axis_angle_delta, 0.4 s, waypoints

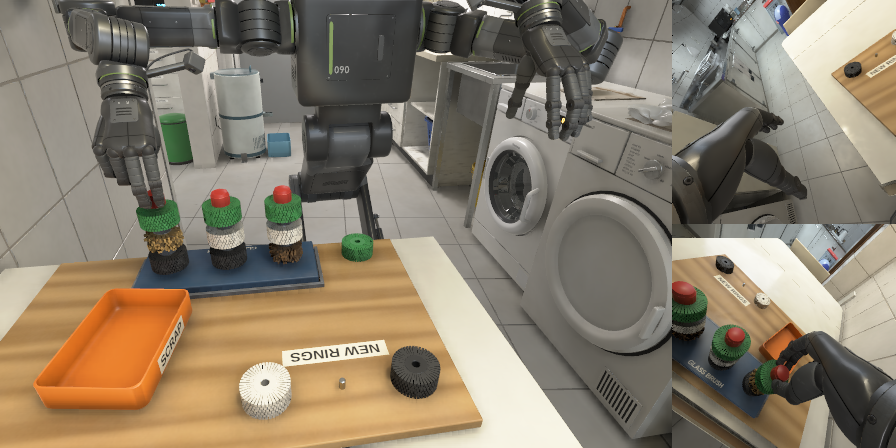R 453 -409 170, -1 0 -100, 99 10 -1, 20, tips 16 29 124, 24 65 125, 6 65 125, -10 41 57, -21 41 52. L 481 183 259, 0 0 -100, -100 0 0, 96, tips 15 12 123, 21 -106 124, 4 -106 125, -13 -107 122, -28 -104 102. Base. Camera 1025 -252 421, -85 18 -49, 20 98 1

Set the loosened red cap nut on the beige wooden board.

right position: 0.1 -0.1 0.3; rotation: 0.01 -0.02 1.00 37.4; gripper: 0.6; thumb: -0.1 1.5 -0.4; index: -0.1 -0.7 -0.2; middle: 0.0 -0.8 -0.3; ring: -0.1 0.1 -0.1; little: 0.0 0.1 -0.1
left position: 0.0 0.0 0.0
base: 0.0 0.0 0.0
